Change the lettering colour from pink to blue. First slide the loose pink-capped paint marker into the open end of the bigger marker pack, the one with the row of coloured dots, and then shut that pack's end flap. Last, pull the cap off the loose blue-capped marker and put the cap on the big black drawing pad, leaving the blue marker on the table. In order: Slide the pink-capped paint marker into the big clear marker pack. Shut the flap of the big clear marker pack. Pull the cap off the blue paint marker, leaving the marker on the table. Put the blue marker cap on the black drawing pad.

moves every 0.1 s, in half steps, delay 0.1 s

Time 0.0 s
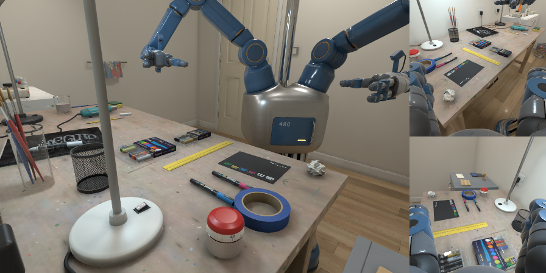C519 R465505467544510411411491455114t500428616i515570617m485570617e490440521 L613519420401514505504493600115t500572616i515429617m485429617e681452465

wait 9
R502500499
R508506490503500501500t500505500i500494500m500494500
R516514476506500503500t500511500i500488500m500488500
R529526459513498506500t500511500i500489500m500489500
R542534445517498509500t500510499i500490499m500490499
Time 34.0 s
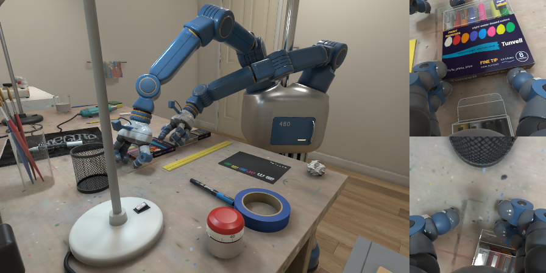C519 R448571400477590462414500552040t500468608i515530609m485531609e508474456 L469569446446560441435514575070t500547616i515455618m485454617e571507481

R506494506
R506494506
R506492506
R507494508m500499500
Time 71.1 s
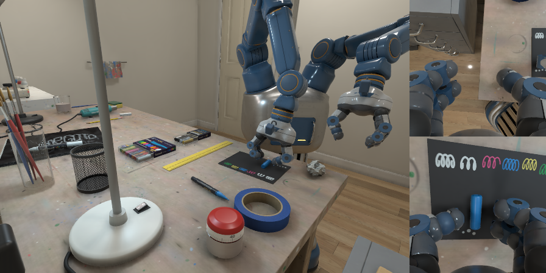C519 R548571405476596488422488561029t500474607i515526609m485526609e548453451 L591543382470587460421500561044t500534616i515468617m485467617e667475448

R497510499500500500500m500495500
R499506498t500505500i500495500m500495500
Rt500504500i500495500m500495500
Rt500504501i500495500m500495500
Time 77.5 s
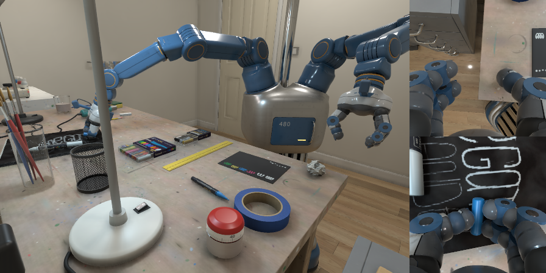C519 R395569454457590493460488591008t500485608i514515610m485515610e487489472 L591543382470587460421500561044t500534616i515468617m485467617e667475448

Rt500497499i500503499m500502499
Rt500497500i500503500m500503500
Rt500492500i501508500m500508500
Rt500490500i501510500m500510500
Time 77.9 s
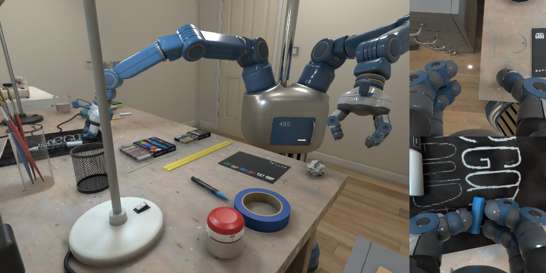C519 R395569454457590493460488591015t500481608i514518610m485519610e487489472 L591543382470587460421500561044t500534616i515468617m485467617e667475448

hold
hold
hold
hold
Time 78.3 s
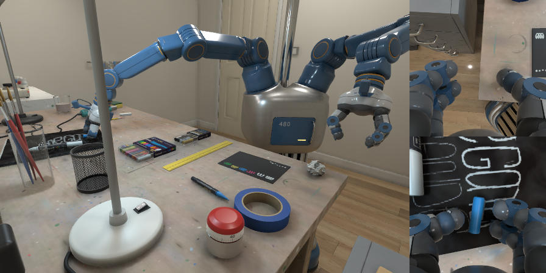C519 R395569454457590493460488591031t500473608i515526609m485526610e487489472 L591543382470587460421500561044t500534616i515468617m485467617e667475448

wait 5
R501496502
R501486502t500494500i501505500m500505500
R504472502499500498500i501506500m500506500
R510454506497498499500
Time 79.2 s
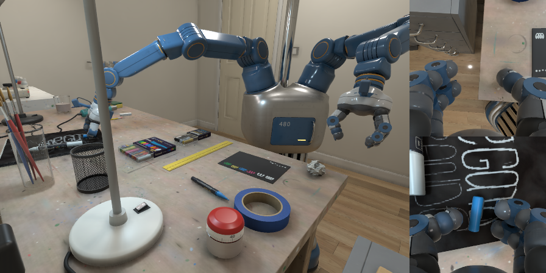C519 R395567454457590493460488591036t500470608i515529609m485528610e488487472 L591543382470587460421500561044t500534616i515468617m485467617e667475448

R519436509492496502500t500497500i500503500
R528424512488496503500e521404508
R532418516485494502500e522396522
R530426515485494502500e519406533
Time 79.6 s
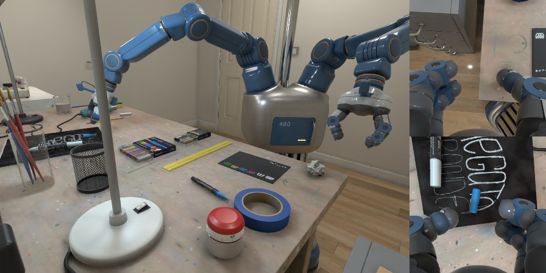C519 R399553456456588485458494590043t500466608i515532610m485532610e491471473 L591543382470587460421500561044t500534616i515468617m485467617e667475448

R522440513488496503500e514430531
R514464508493496500500
R505484501497498499500
R501498502
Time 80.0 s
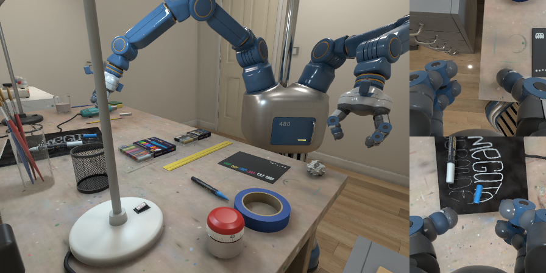C519 R404541458455586477454500589044t500466608i515532610m485533610e494455479 L591543382470587460421500561044t500534616i515468617m485467617e667475448

hold
hold
hold
hold
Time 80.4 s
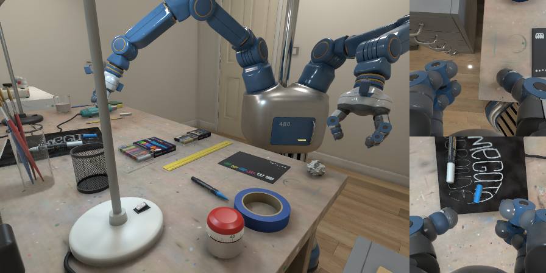C519 R404541458455586477455500589044t500466608i515532610m485533610e494455479 L591543382470587460421500561044t500534616i515468617m485467617e667475448

hold
hold
hold
hold
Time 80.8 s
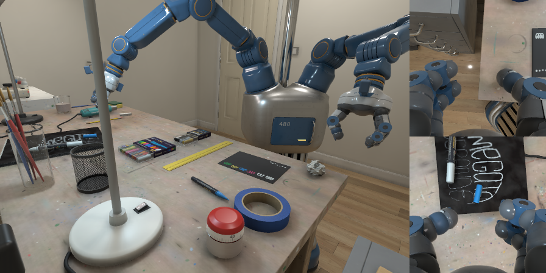C519 R404541458455586477455500589044t500466608i515532610m485533610e494455479 L591543382470587460421500561044t500534616i515468617m485467617e667475448

done
